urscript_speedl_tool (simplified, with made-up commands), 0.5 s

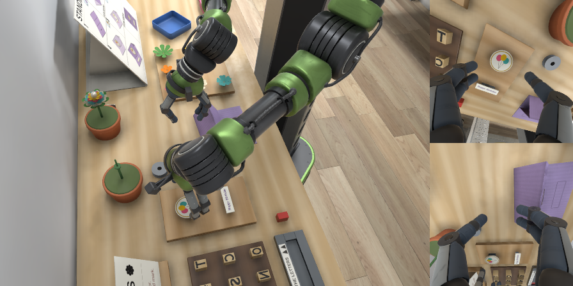R -52 667 569, 0 100 0, 96 0 29, 49, tips 0 -33 145, 12 33 147, -12 33 147. L -41 665 336, 0 100 0, -55 0 83, 80, tips 0 49 145, 12 -48 147, -12 -48 146. Base. Camera 1564, 3 81 58, 100 -4 0

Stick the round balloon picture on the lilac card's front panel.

right: speedl(in_tool([0.000, 0.000, 0.000, 0.00, 0.00, 0.00]), a=5)
right: rq_move(155)
right: set_thumb([0.000, 0.000, 0.000])
right: set_index([0.000, 0.000, 0.000])
right: set_middle([0.000, 0.000, 0.000])
left: speedl(in_tool([0.000, 0.002, 0.069, 0.00, 0.00, 0.00]), a=5)
left: rq_move(118)
left: set_thumb([0.000, -0.015, 0.000])
left: set_index([0.000, 0.014, 0.001])
left: set_middle([0.000, 0.014, 0.000])
set_base([0.000, 0.000, 0.000])
